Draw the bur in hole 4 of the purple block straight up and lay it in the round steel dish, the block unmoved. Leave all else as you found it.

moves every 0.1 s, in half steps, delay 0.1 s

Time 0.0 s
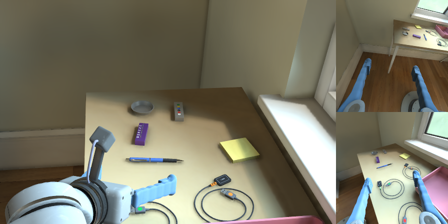C533 R490622385533546582594488469124e414604269 L371627520582556503507496400124e253618472

hold
R500502517498500501500
R501504542494498502500
R500506574491496504500
R501508602486494505500
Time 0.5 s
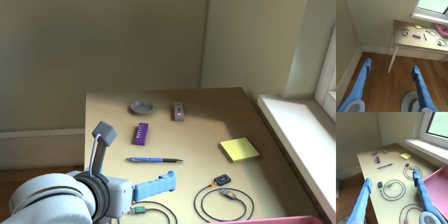C533 R490622389532548582594488469124e416604271 L371627520582557504507496400124e253618472

R501510616483494507500
R502512620479494508500e616492593
R502514620477494509500
R502516623477494509500
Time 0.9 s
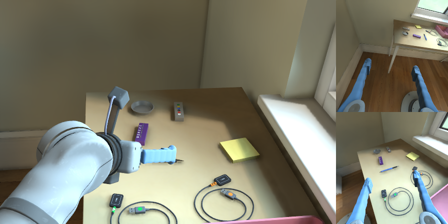C533 R490624409527558577596490474124e435602282 L371627520582557504507496400124e253618472

R502518623477494509500
R500520624476492511460
R500524624476492511460
R499526623476490511460
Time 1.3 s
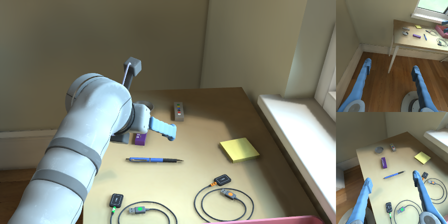C533 R490628431520570569598492480124e451604306 L371627520582557504507496400124e253618472

R498532621474492509500
R498538618473492510460
R499548616473492510462
R499556610474492512500e515464648
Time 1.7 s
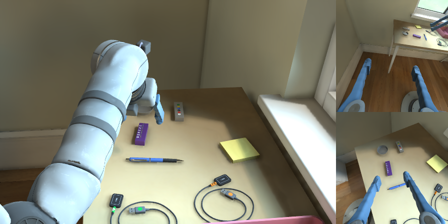C533 R490634452512581558599496486058e459603333 L371627520582557504507496400124e253618472

R499564593477492509500
R501566572482494506500
R499562546490496503500e493486565
R501552524e495494534
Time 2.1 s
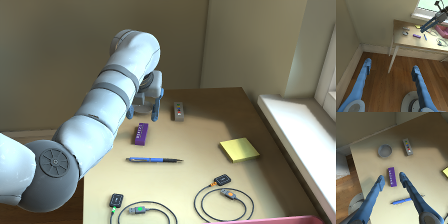C533 R490645468504589546600500491046e460597357 L371627520582557504507496400124e253618472

R500538510
R501524504500502500500
R498514501
R500506500
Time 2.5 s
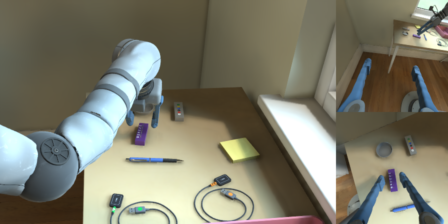C533 R490651470504589545600500491046e459597362 L371627520582557504507496400124e253618472

hold
hold
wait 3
R500508500500498500462
R500514500
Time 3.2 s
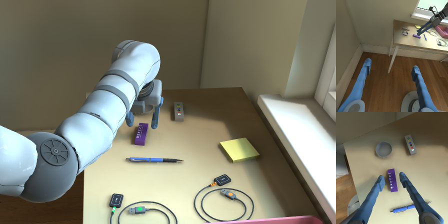C533 R490652470504589545600500491046e459597362 L371627520582556504507496400124e253618472

R498518501
R498518501
R500516500
R500514500
